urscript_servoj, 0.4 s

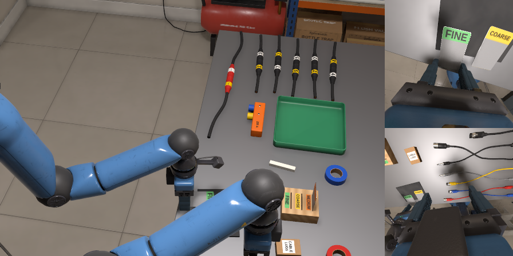R joints -29 54 57 0 -111 29, 626 89 1079, 0 0 -100, 0 -100 0, 94. L joints 21 8 96 0 -105 163, 456 363 875, 0 0 -100, 8 -100 0, 50. Torso joints 744. Camera 552 -469 2062, -6 67 -74, 100 8 -1
servoj([-0.5088, 0.9406, 0.9937, -0.0001, -1.9346, 0.5088]) # right
rq_move(0) # right
servoj([0.3711, 0.1413, 1.6842, -0.0043, -1.8282, 2.8529]) # left
rq_move(119) # left
set_torso([0.744])

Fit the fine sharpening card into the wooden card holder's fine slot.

servoj([0.3783, 0.1243, 1.7047, -0.0040, -1.8303, 2.8249]) # left
rq_move(78) # left
